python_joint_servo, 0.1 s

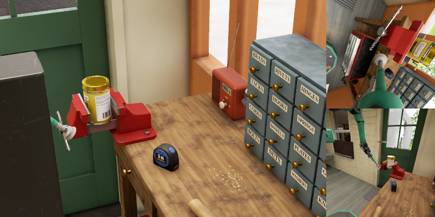R joints 8 64 7 101 85 -41 54, 457 -233 939, 7 -67 -74, 48 -63 61, 40. Torso joints 921. Camera -845 -48 1706, 83 -30 -47, -35 -94 -2
arm.servo_j([0.137, 1.118, 0.117, 1.769, 1.484, -0.710, 0.946])
arm.gripper.move(0.040)
torso.move(0.921)

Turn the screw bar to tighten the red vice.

arm.servo_j([0.147, 1.255, 0.094, 1.629, 1.542, -0.761, 0.855])
